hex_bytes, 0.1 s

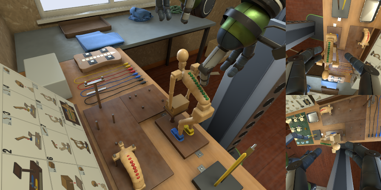R 81 133 431, 6 98 -21, -46 22 86, 60, tips 0 -39 145, 12 38 146, -12 38 146. L 174 218 302, 0 98 18, -86 10 -50, 57, tips 0 38 145, 12 -37 147, -12 -37 146. Base. Camera 558, 1 69 73, 100 -2 0

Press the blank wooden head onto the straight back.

done
